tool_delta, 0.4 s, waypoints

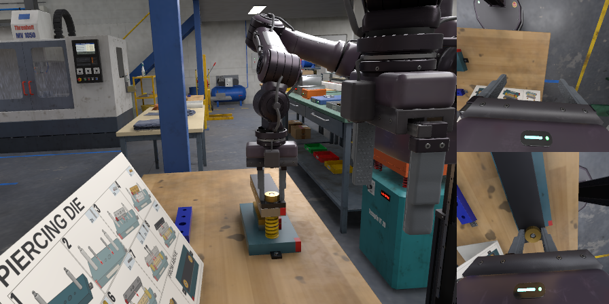R 88 299 752, 0 100 0, 100 0 -8, 34. L 153 135 331, 0 100 1, 2 1 -100, 110. Base. Camera 431, -1 25 97, 100 4 0

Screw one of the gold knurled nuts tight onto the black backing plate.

R499499499500500553466 L500500500 B500500500
